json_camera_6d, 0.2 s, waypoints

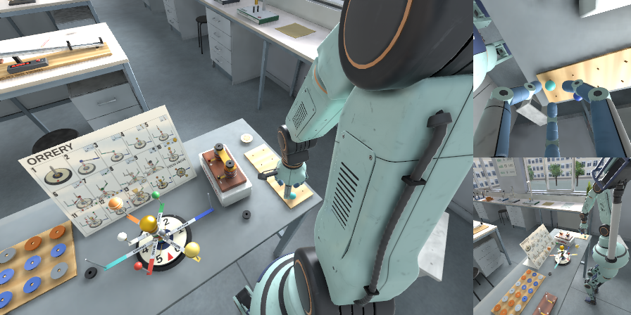R 175 101 681, 12 60 79, 26 -79 56, 39, tips 0 -28 147, 24 13 147, -24 14 147. Base. Camera 1540, 0 -63 -78
{"arm": {"position": [0.175, 0.101, 0.681], "rotation": [-0.957, -0.140, 0.254, 0.263, -0.788, 0.557], "gripper": 0.039, "thumb": [0.000, -0.028, 0.147], "index": [0.024, 0.013, 0.147], "middle": [-0.024, 0.014, 0.147]}, "base": [0.000, 0.000, 0.000]}

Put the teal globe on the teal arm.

{"arm": {"position": [0.204, 0.114, 0.701], "rotation": [-0.957, -0.137, 0.254, 0.260, -0.790, 0.555], "gripper": 0.039, "thumb": [0.000, -0.027, 0.147], "index": [0.024, 0.014, 0.147], "middle": [-0.024, 0.014, 0.147]}, "base": [0.000, 0.000, 0.000]}
